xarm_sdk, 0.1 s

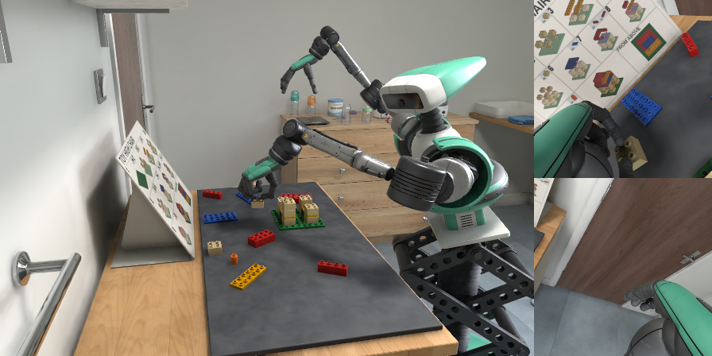R 540 -278 311, 0 -1 -100, 100 0 0, 96, tips 15 -12 123, 21 106 124, 4 106 125, -13 107 122, -28 104 102. L 596 274 83, 1 0 -100, -99 -12 -1, 7, tips 18 -31 107, 19 -62 108, 6 -44 64, -10 -41 57, -22 -41 51. Base. Camera 391 1316 513, 16 -93 -32, -99 -17 -1
right.set_servo_cartesian([539.8, -277.9, 310.9, -180.0, 0.3, 90.2])
right.set_gripper_position(850)
right.move_thumb(15.0, -12.0, 123.1)
right.move_index(21.1, 105.6, 124.2)
right.move_middle(4.0, 106.3, 125.3)
right.move_ring(-12.5, 106.7, 121.6)
right.move_little(-28.1, 104.4, 102.2)
left.set_servo_cartesian([596.5, 273.6, 83.4, -179.4, -0.4, -82.9])
left.set_gripper_position(65)
left.move_thumb(17.7, -30.5, 106.9)
left.move_index(18.6, -61.9, 108.4)
left.move_middle(6.5, -43.7, 63.9)
left.move_ring(-9.6, -41.0, 57.1)
left.move_little(-21.6, -41.3, 51.3)
base.move(0.0, 0.0, 0.0)

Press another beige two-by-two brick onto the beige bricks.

right.set_servo_cartesian([540.8, -277.8, 311.6, -180.0, 0.3, 90.2])
right.move_thumb(14.9, -12.0, 123.1)
left.set_servo_cartesian([554.3, 223.4, 96.9, -180.0, -0.7, -74.9])
left.set_gripper_position(0)
left.move_thumb(18.7, -42.5, 100.9)
left.move_index(20.6, -49.9, 101.4)
left.move_middle(6.5, -44.4, 63.1)
left.move_ring(-10.6, -42.0, 56.1)
left.move_little(-21.6, -42.1, 50.8)
base.move(0.1, -0.1, 0.0)
